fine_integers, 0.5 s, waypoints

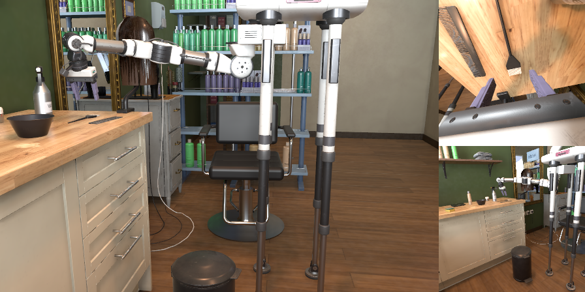R 827 316 998, -1 -31 -95, 100 -3 0, 72. Camera 51 1786 1153, 15 -96 -22, -99 -16 0
82722,31559,99841,20801,20251,-3281,7201

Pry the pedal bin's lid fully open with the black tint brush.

83196,28475,92987,20821,20251,-3289,7201
